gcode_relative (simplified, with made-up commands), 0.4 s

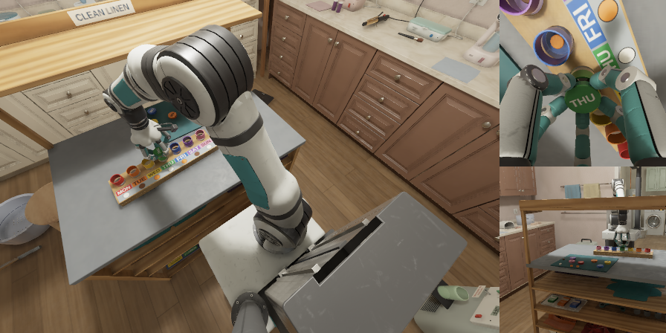R 562 190 83, 2 1 -100, -15 99 1, 36, tips 0 -27 146, 26 -8 146, 15 21 146, -15 20 147, -24 -8 146. Base. Camera -2 148 676, 43 -30 -85, -58 -82 0

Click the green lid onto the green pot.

G91 G1 X0.9 Y0.0 Z-12.9 A-0.2 B-0.2 C0.0 S21.3
